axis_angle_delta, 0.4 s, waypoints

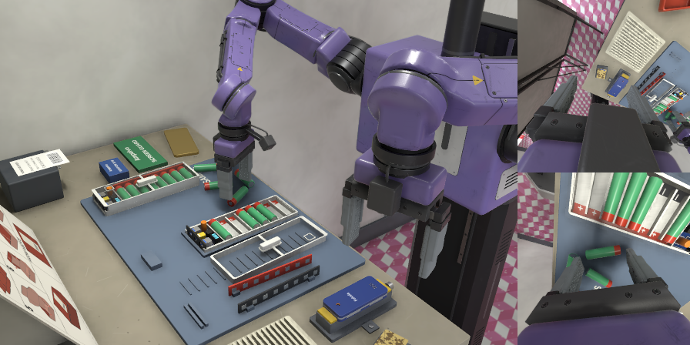R 385 -275 849, 0 0 -100, 90 44 0, 78. L 522 256 1068, 0 0 -100, 27 -96 0, 94. Base. Camera 990 600 1505, -52 -68 -51, -80 61 0

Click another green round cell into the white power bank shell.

right position: -0.1 0.1 -1.4; rotation: -0.03 0.04 -1.00 0.5
left position: 0.0 0.0 0.0
